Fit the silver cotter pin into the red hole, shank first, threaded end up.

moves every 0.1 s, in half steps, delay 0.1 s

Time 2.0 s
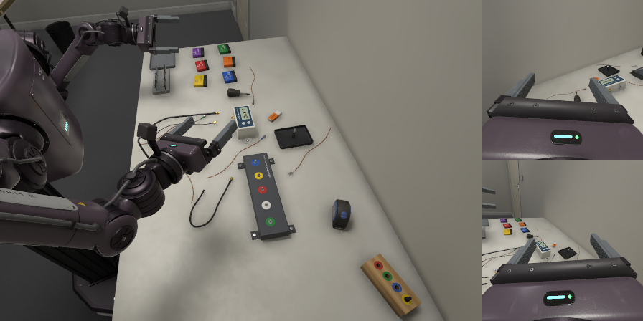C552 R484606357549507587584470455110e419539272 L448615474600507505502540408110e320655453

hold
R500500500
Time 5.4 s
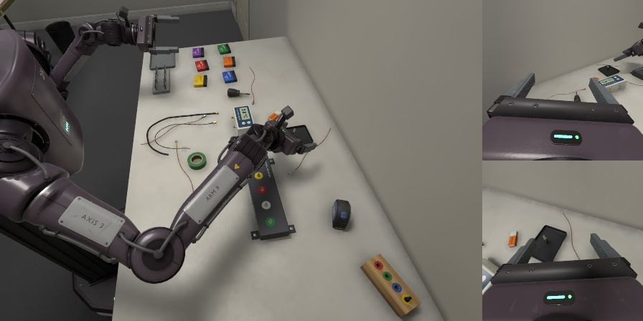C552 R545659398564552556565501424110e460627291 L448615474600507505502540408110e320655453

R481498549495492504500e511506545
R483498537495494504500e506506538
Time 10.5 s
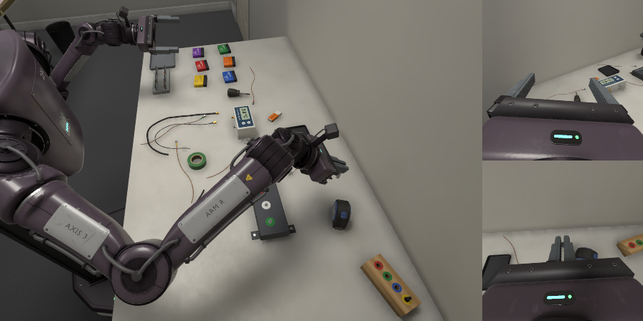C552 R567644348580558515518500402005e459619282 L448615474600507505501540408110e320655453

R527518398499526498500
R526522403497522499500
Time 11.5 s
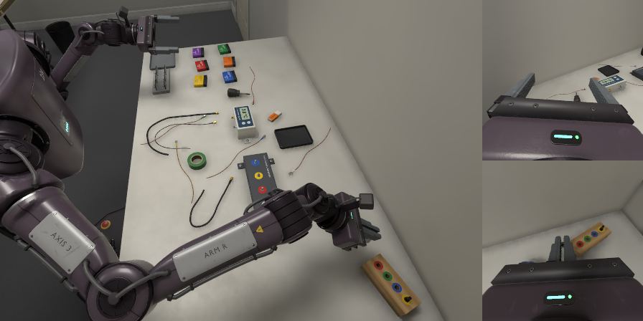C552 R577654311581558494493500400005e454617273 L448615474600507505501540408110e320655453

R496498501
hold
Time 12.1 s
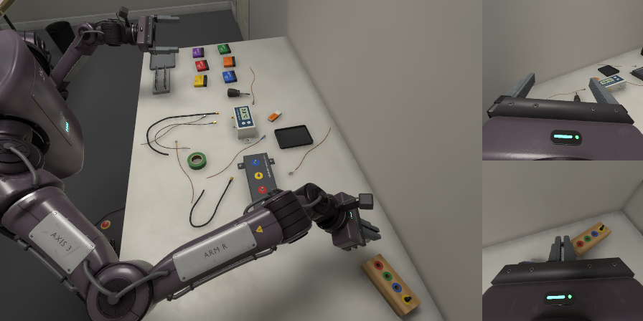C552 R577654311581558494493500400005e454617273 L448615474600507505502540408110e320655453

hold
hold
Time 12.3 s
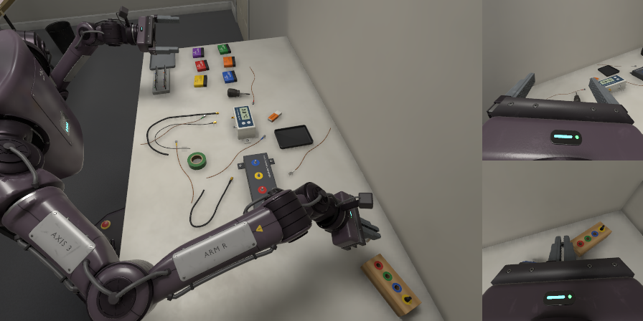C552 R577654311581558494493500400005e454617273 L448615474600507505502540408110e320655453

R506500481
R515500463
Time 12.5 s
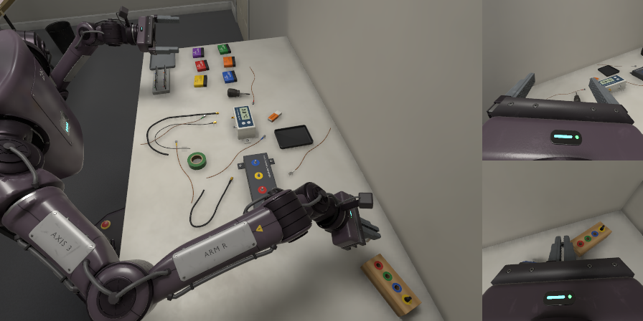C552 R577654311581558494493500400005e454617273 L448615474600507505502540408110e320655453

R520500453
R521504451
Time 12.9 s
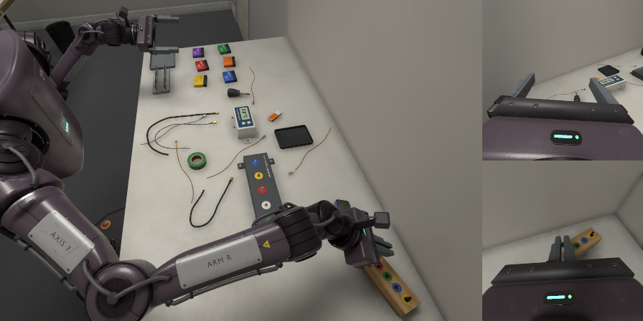C552 R582656300581558494493500400005e455617273 L448615474600507505501540408110e320655453

R503522491
R499518498
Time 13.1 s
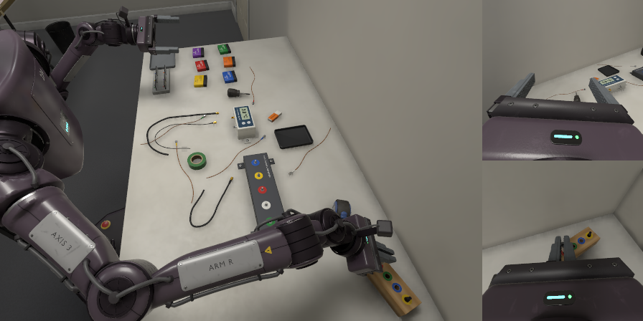C552 R583658299581558494493500400005e455617273 L448615474600507505501540408110e320655453

R496508501
hold
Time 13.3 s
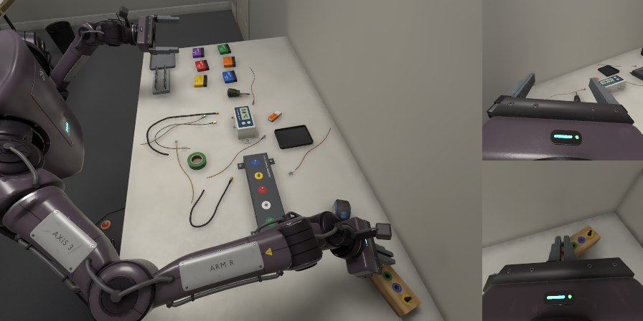C552 R583660298581558494493500400005e455618274 L448615474600507505501540408110e320655453

hold
hold
R497502499
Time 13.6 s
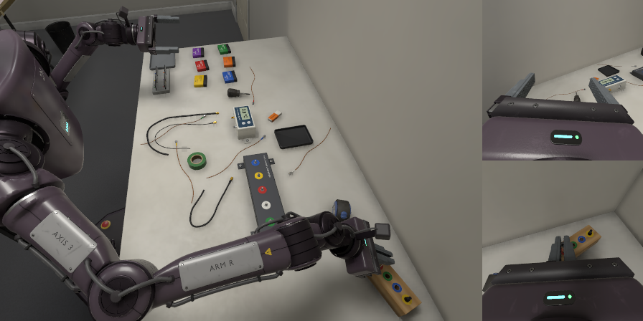C552 R583660299581558494493500400005e455618273 L448615474600507505502540408110e320655453

R497504499
R496504501
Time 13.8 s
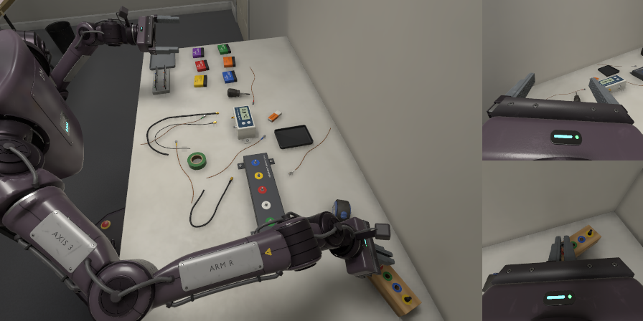C552 R583661298581558494493500400005e455618273 L448615474600507505502540408110e320655453

R496504501
R496504501
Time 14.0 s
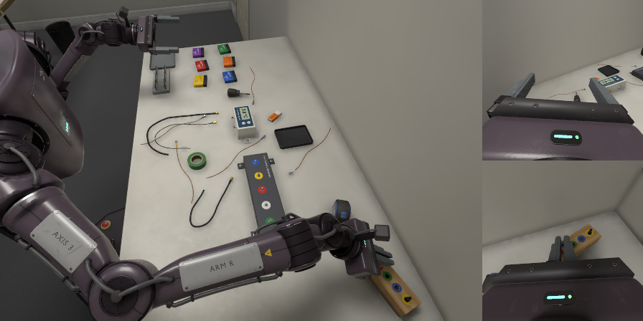C552 R583661298581558494493500400005e454618273 L448615474600507505501540408110e320655453

R498504501
R498502501
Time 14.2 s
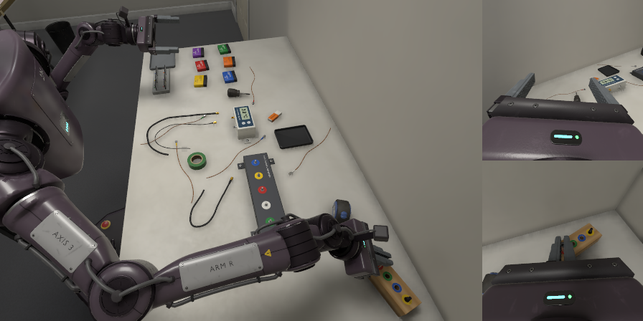C552 R583662298581558494493500400005e454618274 L448615474600507505502540408110e320655453

hold
hold
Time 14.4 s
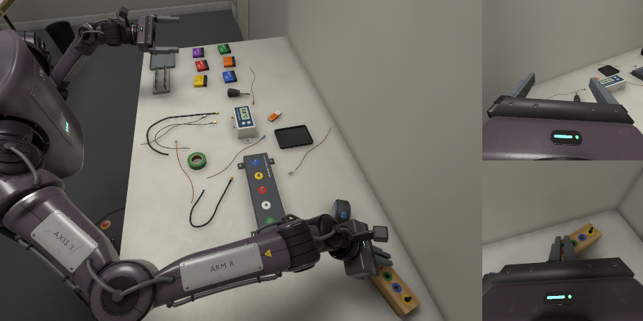C552 R583663298581558494493500400005e454618274 L448615474600507505502540408110e320655453

hold
R498504501
R498514501
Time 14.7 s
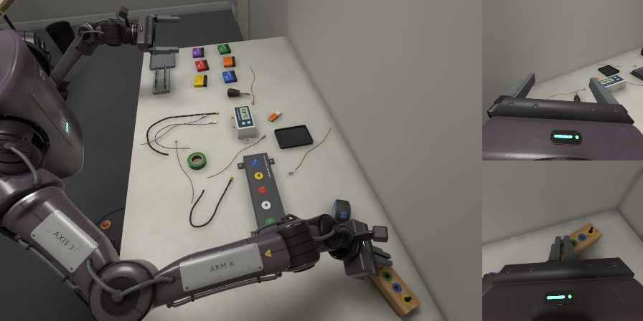C552 R583663298581558494493500400005e454618274 L448615474600507505502540408110e320655453

R496518501
R496516499
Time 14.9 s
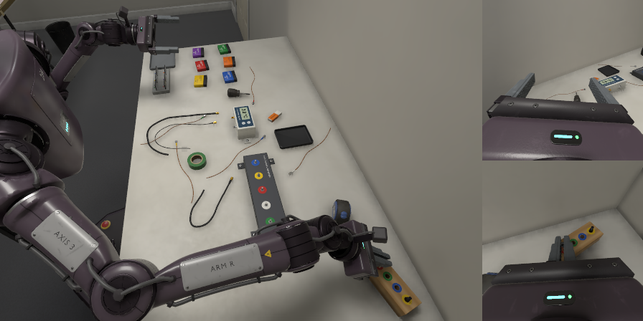C552 R583665299581558494493500400005e455619274 L448615474600507505502540408110e320655453

R497512499
R498510501
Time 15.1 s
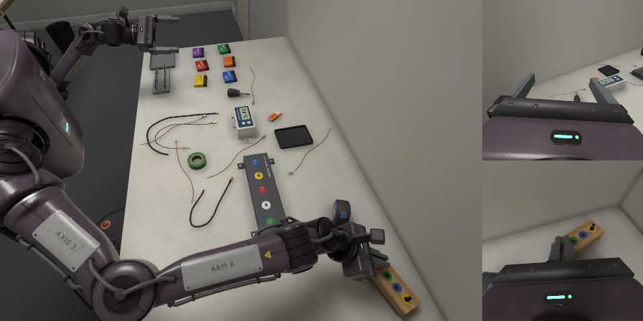C552 R583667299581558494493500400005e454620274 L448615474600507505501540408110e320655453

hold
R496502501
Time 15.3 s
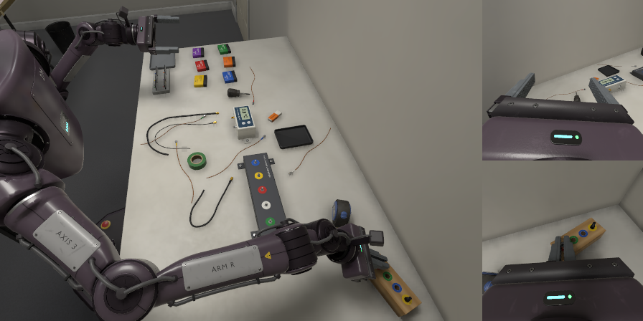C552 R583668298581558494493500400005e454620275 L448615474600507505502540408110e320655453

hold
hold
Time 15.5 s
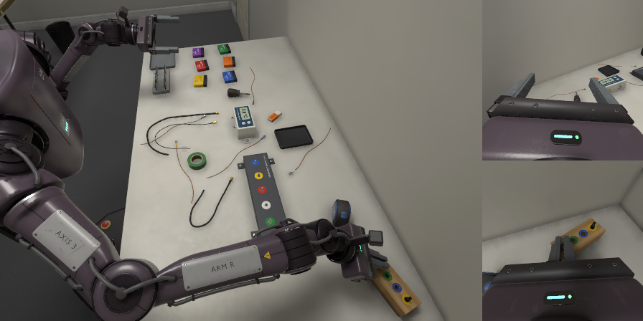C552 R583668298582557494493500400005e454620275 L448615474600507505501540408110e320655453

R496502501500500500525
hold
hold
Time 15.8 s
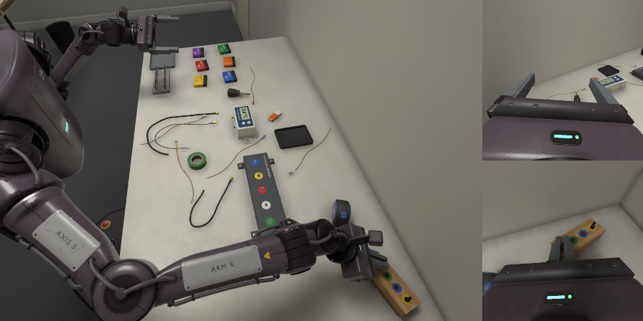C552 R583668298582557494493500400005e454620274 L448615474600507505502540408110e320655453

R498502501501500502500
hold
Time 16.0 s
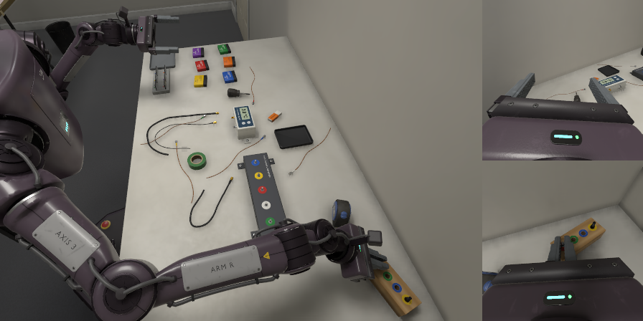C552 R583668299582557494493500400014e454620274 L448615474600507505502540408110e320655453

hold
R490484501
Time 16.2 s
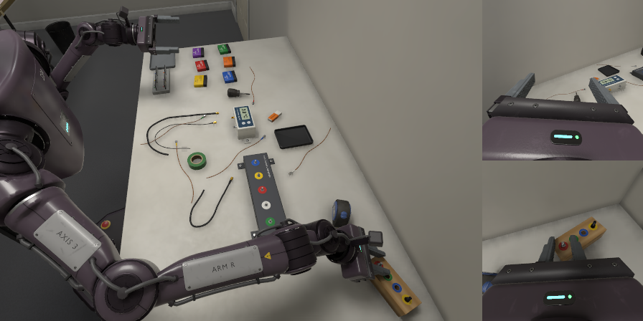C552 R583669299582558494493500400030e454620275 L448615474600507505501540408110e320655453

R481464500
R468446500
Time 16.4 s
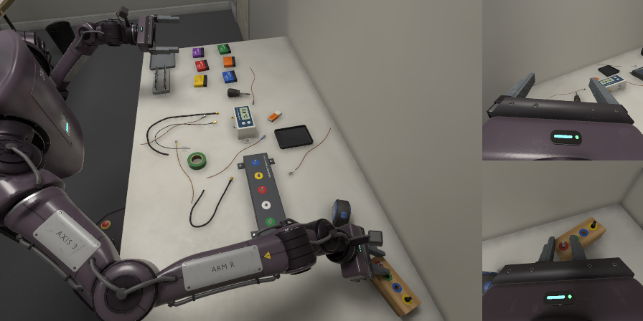C552 R582668299582558494493500400030e454620274 L448615474600507505502540408110e320655453

R453436503
R444436504
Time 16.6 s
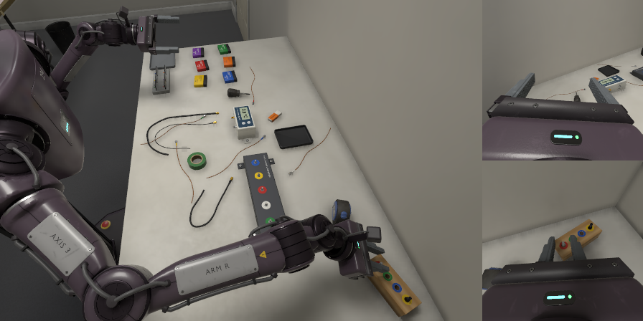C552 R579662299582557494493500400030e452618270 L448615474600507505501540408110e320655453

R442444503
R448454503
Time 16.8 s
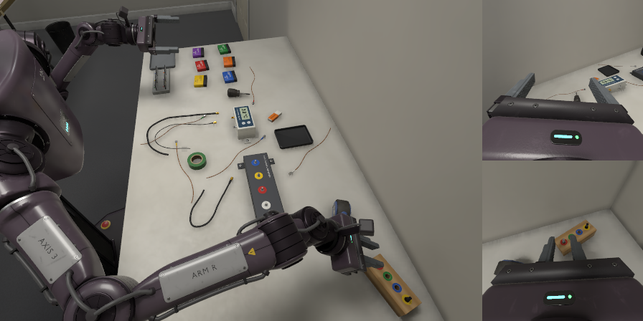C552 R573655299582557494493500400030e449614265 L448615474600507505502540408110e320655453

R457464504
R472476503
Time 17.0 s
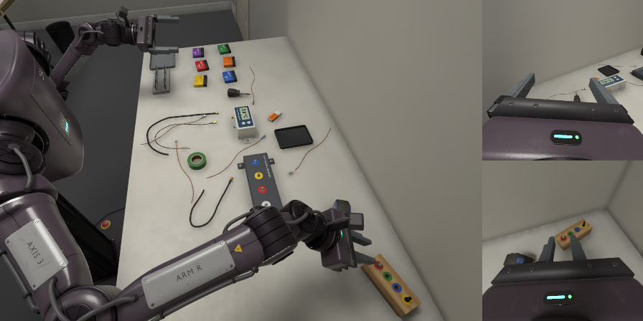C552 R569651299582557494493500400030e446611261 L448615474600507505502540408110e320655453

R485490501
hold
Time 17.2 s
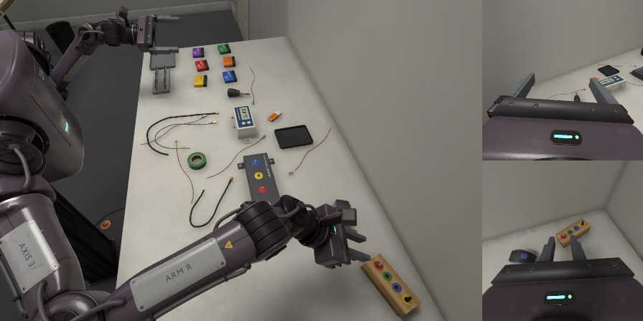C552 R564647300582557494493500400030e444609260 L448615474600507505502540408110e320655453

hold
R498498501
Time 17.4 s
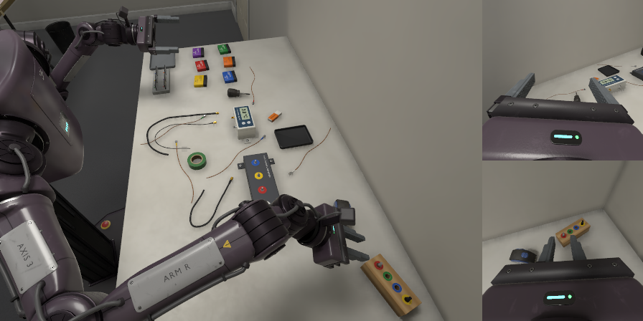C552 R564647300582558494493500400030e444609259 L448615474600507505502540408110e320655453

hold
hold
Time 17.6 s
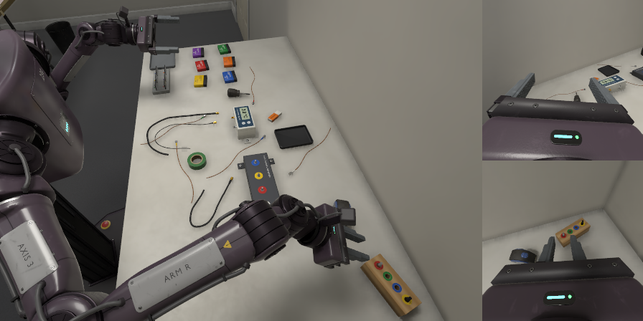C552 R564647300582558494493500400030e444609259 L448615474600507505502540408110e320655453

hold
hold
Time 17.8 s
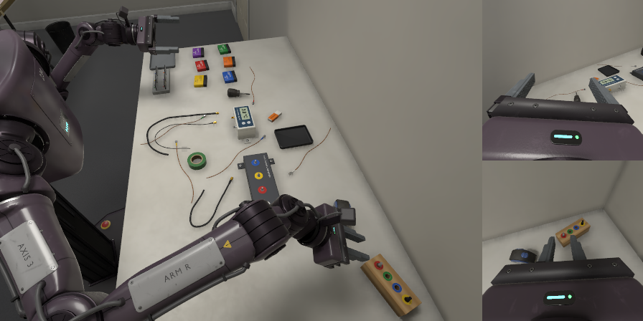C552 R564647300582558494493500400030e444609259 L448615474600507505502540408110e320655453

hold
hold
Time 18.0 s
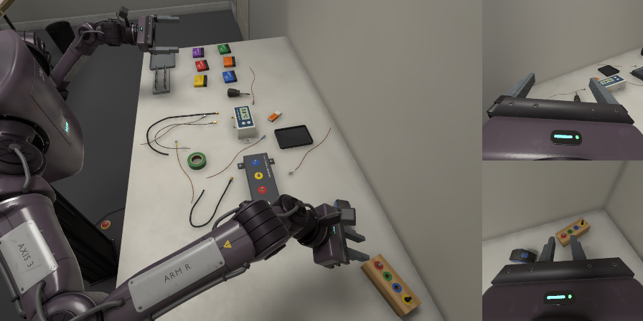C552 R564647300582558494493500400030e444609259 L448615474600507505502540408110e320655453

done
